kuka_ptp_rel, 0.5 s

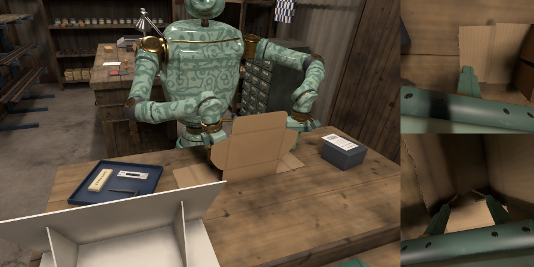R joints 64 26 -54 92 102 -116 2, 528 -105 76, 5 23 -97, 100 -1 4, 71. L joints 89 44 -94 95 109 -93 66, 519 228 55, 2 -3 -100, -23 -97 3, 0. Torso joints 288. Base. Camera 1201 -439 583, -82 31 -48, 35 94 2

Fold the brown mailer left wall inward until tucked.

R: PTP_REL {A1 0.01, A2 -0.03, A3 -0.01, A4 -0.06, A5 -0.01, A6 0.01, A7 -0.02}
L: PTP_REL {A1 -4.24, A2 -1.37, A3 -0.39, A4 -8.79, A5 -3.09, A6 4.25, A7 1.48}
